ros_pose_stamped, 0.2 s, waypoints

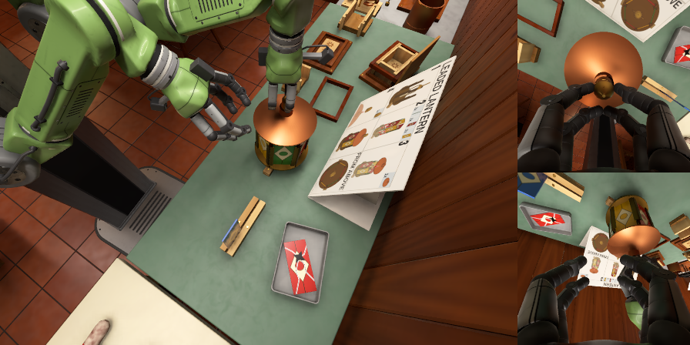R 512 199 313, 56 32 -77, -50 87 0, 47, tips 18 -32 147, 18 32 146, -18 31 147, -18 -31 147. L 546 326 252, 0 0 -100, 43 -90 0, 25, tips 19 21 146, 18 -20 146, -18 -8 142, -18 8 142. Base. Camera 692 -45 703, -21 37 -91, 88 47 -1
right_pose: {position: {x: 0.5123, y: 0.1987, z: 0.3131}, orientation: {x: -0.242, y: 0.908, z: 0.090, w: 0.330}}
right_gripper: {position: 0.0472}
right_thumb: {thumb_x: 0.0184, thumb_y: -0.0316, thumb_z: 0.1467}
right_index: {index_x: 0.0184, index_y: 0.0317, index_z: 0.1465}
right_middle: {middle_x: -0.0184, middle_y: 0.0312, middle_z: 0.1468}
right_ring: {ring_x: -0.0184, ring_y: -0.0312, ring_z: 0.1467}
left_pose: {position: {x: 0.5456, y: 0.3264, z: 0.2519}, orientation: {x: 0.975, y: 0.220, z: 0.002, w: 0.001}}
left_gripper: {position: 0.0254}
left_thumb: {thumb_x: 0.0188, thumb_y: 0.0209, thumb_z: 0.1460}
left_index: {index_x: 0.0184, index_y: -0.0205, index_z: 0.1462}
left_middle: {middle_x: -0.0184, middle_y: -0.0079, middle_z: 0.1419}
left_ring: {ring_x: -0.0184, ring_y: 0.0078, ring_z: 0.1418}
base: {forward: 0.0000, left: 0.0000, turn_left: 0.000}

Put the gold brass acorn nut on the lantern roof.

right_pose: {position: {x: 0.5128, y: 0.1990, z: 0.3129}, orientation: {x: -0.242, y: 0.908, z: 0.090, w: 0.330}}
right_gripper: {position: 0.0470}
right_thumb: {thumb_x: 0.0183, thumb_y: -0.0316, thumb_z: 0.1468}
right_index: {index_x: 0.0184, index_y: 0.0318, index_z: 0.1465}
right_middle: {middle_x: -0.0184, middle_y: 0.0311, middle_z: 0.1468}
right_ring: {ring_x: -0.0184, ring_y: -0.0311, ring_z: 0.1468}
left_pose: {position: {x: 0.5511, y: 0.3200, z: 0.2518}, orientation: {x: 0.896, y: 0.444, z: 0.002, w: 0.001}}
left_gripper: {position: 0.0311}
left_thumb: {thumb_x: 0.0189, thumb_y: 0.0234, thumb_z: 0.1455}
left_index: {index_x: 0.0184, index_y: -0.0232, index_z: 0.1451}
left_middle: {middle_x: -0.0184, middle_y: -0.0114, middle_z: 0.1418}
left_ring: {ring_x: -0.0184, ring_y: 0.0113, ring_z: 0.1418}
base: {forward: 0.0000, left: 0.0001, turn_left: 0.000}
